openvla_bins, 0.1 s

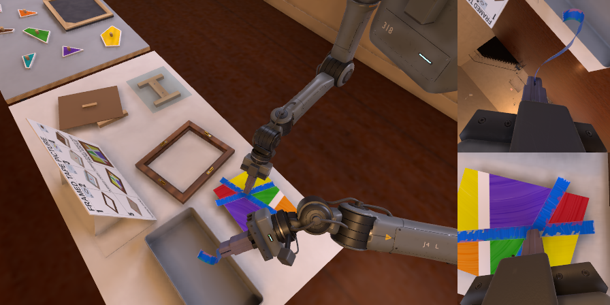R 68 131 1052, -29 86 42, -87 -42 26, 0. L -7 215 659, -89 41 19, 44 88 17, 1. Base. Camera 960, 4 -59 -80

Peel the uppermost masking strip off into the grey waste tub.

128 128 128 128 128 128 0 125 140 139 126 128 125 0 128 128 128
